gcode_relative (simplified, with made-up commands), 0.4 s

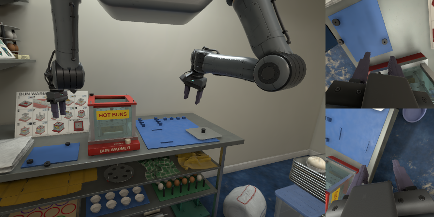R 296 -227 319, 34 0 -94, -67 -70 -24, 56. L 401 457 199, 0 0 -100, 96 -27 0, 42. Base. Camera -552 22 482, 96 -12 -25, -11 -99 5

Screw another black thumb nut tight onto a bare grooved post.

M100 (base) 21.8 -21.8 0.1
